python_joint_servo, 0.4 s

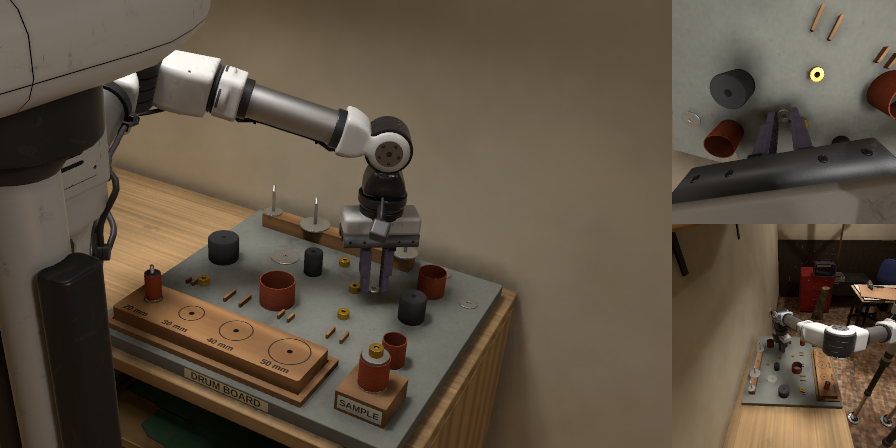R joints -34 101 104 100 81 75 81, 744 -125 857, 0 -1 -100, -58 81 -1, 18. Torso joints 628. Base. Camera -163 -486 1455, 80 38 -46, 46 -89 7
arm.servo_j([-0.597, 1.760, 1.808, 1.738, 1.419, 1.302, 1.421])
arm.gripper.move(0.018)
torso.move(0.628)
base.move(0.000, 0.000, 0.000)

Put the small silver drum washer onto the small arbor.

arm.servo_j([-0.723, 1.828, 1.730, 1.862, 1.363, 1.352, 1.543])
arm.gripper.move(0.012)
